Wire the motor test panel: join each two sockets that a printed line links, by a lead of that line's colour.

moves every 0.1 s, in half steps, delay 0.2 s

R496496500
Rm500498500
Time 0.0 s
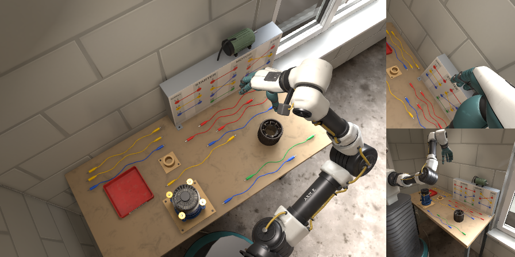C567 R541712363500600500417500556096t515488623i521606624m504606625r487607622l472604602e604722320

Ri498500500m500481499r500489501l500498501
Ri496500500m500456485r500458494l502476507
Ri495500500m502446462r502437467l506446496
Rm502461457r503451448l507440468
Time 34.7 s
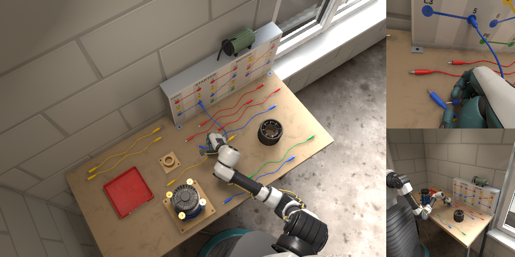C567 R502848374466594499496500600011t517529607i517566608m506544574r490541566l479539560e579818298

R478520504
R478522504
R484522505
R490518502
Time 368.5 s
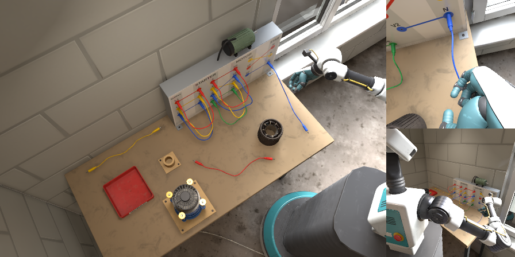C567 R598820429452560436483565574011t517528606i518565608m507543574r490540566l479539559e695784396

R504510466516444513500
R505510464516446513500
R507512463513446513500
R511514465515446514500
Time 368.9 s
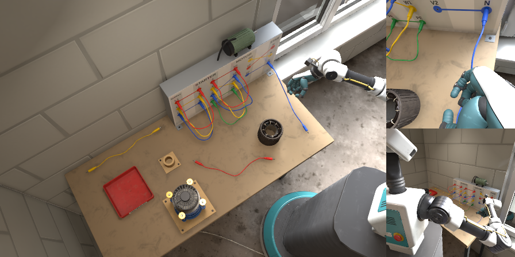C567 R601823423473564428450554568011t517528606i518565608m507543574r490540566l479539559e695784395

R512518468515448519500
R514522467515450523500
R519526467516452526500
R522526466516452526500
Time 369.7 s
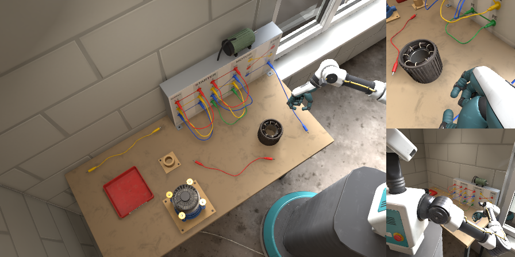C567 R608833410502577436405521522011t517528606i518565608m507543574r490540566l479539559e698786393

R517538471511468519500
R515542474507478513500
R513540479503486508500
R509530487
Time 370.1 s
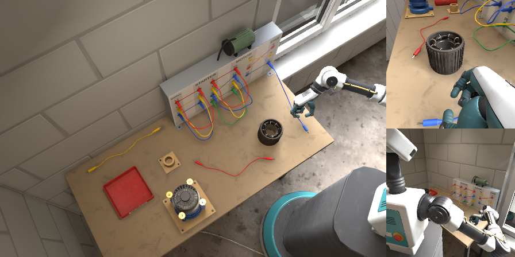C567 R612840404506583444400504495011t517528606i518565608m507543574r490540566l479539559e699788391

R504520491501498503500
hold
hold
hold
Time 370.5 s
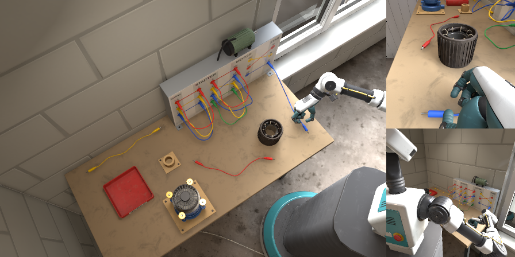C567 R614847401506584446401500489011t517528606i518565608m507543574r490540566l479539559e699792388

hold
R499498497
hold
R498500499
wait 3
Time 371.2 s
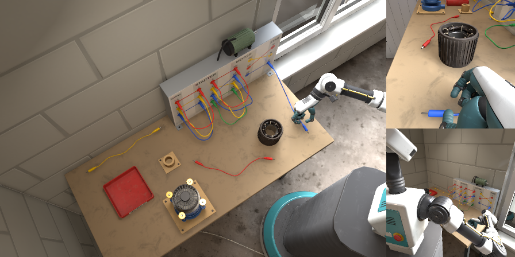C567 R614848401506584446401500489011t517528606i518565608m507543574r490540566l479539559e699792387

R501500494
R505504489501502498500
R511512483
R514516480503504499500
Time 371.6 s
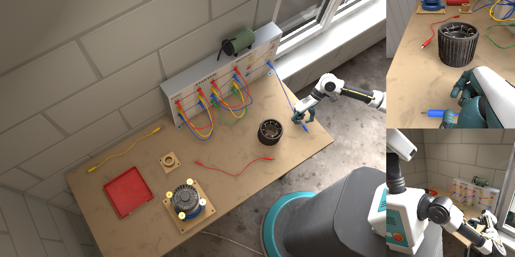C567 R614849401506584446401500489011t517528606i518565608m507543574r490540566l479539559e699793387

R514522480
R510522485
R505518489
R500512496
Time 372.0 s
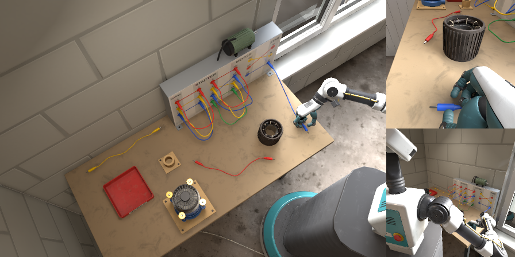C567 R617853397505585447400500491011t517528606i518565608m507543574r490540566l479539559e703792386

R499506497
hold
Rm499501501
Ri499501500r500501501
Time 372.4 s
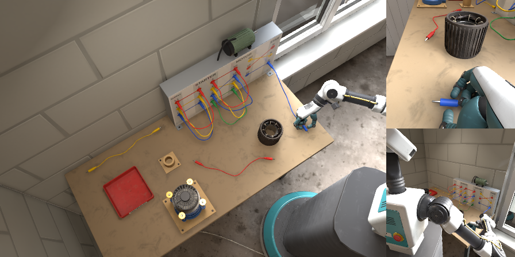C567 R617855397505585447400500491011t518528606i518565608m507543574r490540566l479539559e703794384

hold
hold
Rt500505500i500496500
hold
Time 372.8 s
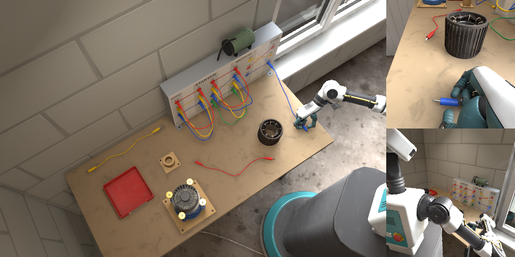C567 R617855397505585447400500491011t518528606i517565608m506544574r490540566l479539559e703794384

Ri501495500
Ri501495500
Rt500501500i501495500
Rt500502500i500501500
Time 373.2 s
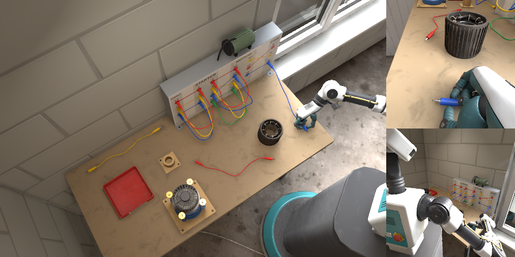C567 R617855397505585447400500491005t518533606i518562608m506544574r490540566l479539559e703794384

Rt499503500i499502500
Rt500501499i500497499m501500500r499500500
Rt500505497i501491497m500500497r500500497l500500498
Rt501509495i502488494
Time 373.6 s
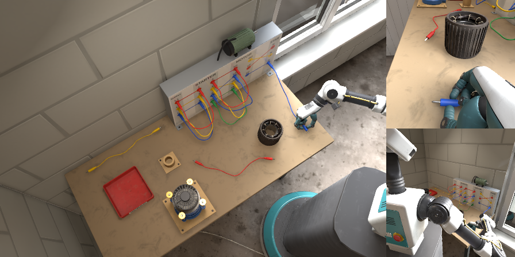C567 R618855397505585447400500491003t518535606i518561608m506544574r490540566l479539559e703794384

R499498497t501510495i502488494m500500497r500500497l501500497
R499490497498502499500m500500497r500500497
R498480499496504498500t501510495m500500497r500500497l501500498
R491468504496510496500t500507497i501494498m500500497r500500497l500500498
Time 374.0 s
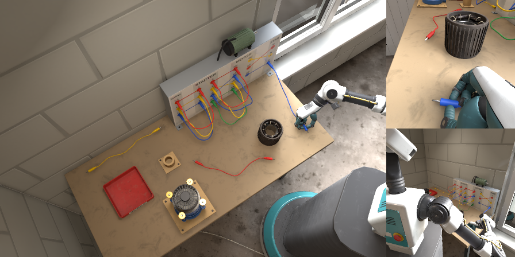C567 R617855397505585447400500491000t518535606i519556606m506544570r490540562l479539557e703794384

R483462512493520492500t500505498i500496499m500500497r500500497l500500498
R473462518487532487500i501496499m500500497l500500498
R466466523481542484500i501495498m500500497r500501498l500501498
R461470528479546483500m500500497l500501498
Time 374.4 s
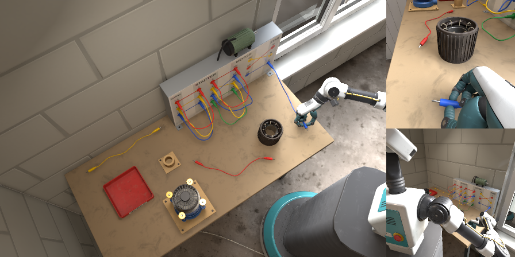C567 R615849398503582443400504501001t517534607i519556607m506544566r490540559l479540554e704790387

R459472529480550481500
R459474529479550480500m500501499r499501499l500501499
R459476529479550480500
R460476527480552481500
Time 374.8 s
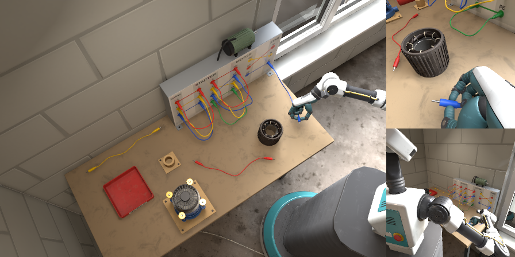C567 R607843404492573433407519532001t517534607i519557607m506544563r490541557l479541552e702790388

R461476525479552483500t501506497r500501499l500501499
R461478520479552485500t501507496i501493497
R460480518478554487500t501506497i501494498r500502499
R460480513479554487500
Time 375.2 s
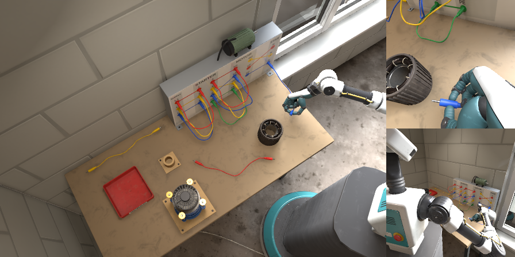C567 R598838410476565428427537558001t518534607i519556607m506545563r490542556l478542551e698793387

R460480513480554490500t500506497
R461480512480554490500i501495497
R462482510480556490500
R461482512480556490500
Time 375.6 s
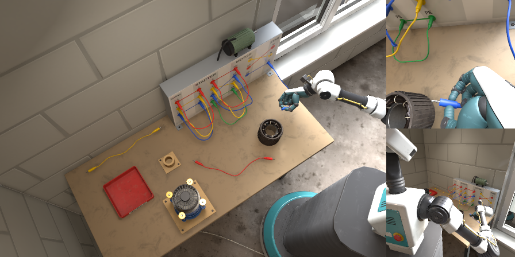C567 R590835413454557432456551574001t518534606i519556608m506545563r490543556l478542551e693798384

R461482512480554490500
R461482516479554492500
R461484520479554492500
R461488525478554495500
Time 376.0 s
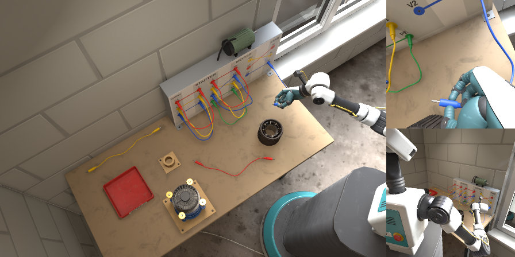C567 R581831416434553446489564576001t518534606i519556608m506545563r490543556l478542551e685805379

R460490531477554497500
R461494537476554499500
R461492538476556499500
R462494539476554499500
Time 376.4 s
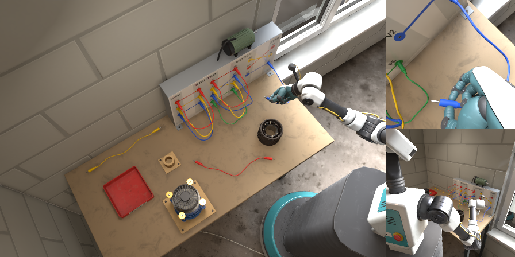C567 R572829423419548467519576563001t518534606i519556608m506545563r490543556l478542551e671809375

R461492538478554500500i501494497
R462494539479552501500i501495497
R462494539481546502500i501494497
R466498541484536501500i501495498
